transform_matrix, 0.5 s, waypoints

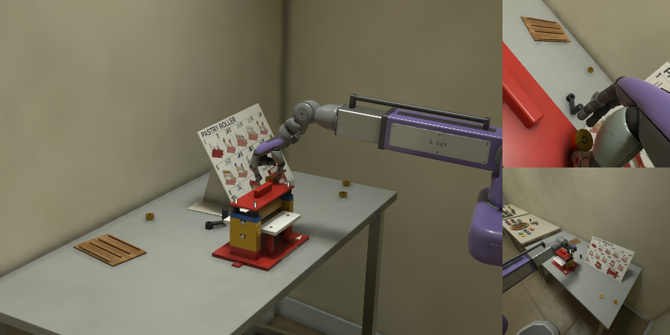R 742 -52 1040, 0 0 -100, 100 9 0, 36, tips 7 18 122, 24 69 123, 6 69 123, -8 31 78, -18 32 71. Base. Camera 72 1976 1800, 32 -89 -32, -94 -34 1
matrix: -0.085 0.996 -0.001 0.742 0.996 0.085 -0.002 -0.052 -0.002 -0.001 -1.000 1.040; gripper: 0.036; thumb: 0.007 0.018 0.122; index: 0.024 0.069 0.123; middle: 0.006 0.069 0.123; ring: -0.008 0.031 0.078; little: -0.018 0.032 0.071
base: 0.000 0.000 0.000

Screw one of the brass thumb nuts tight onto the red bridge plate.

matrix: -0.083 0.997 0.003 0.727 0.997 0.083 0.001 -0.070 0.001 0.003 -1.000 1.039; gripper: 0.028; thumb: 0.016 0.027 0.121; index: 0.023 0.069 0.123; ring: -0.008 0.031 0.077; little: -0.018 0.032 0.070
base: 0.000 0.000 0.001
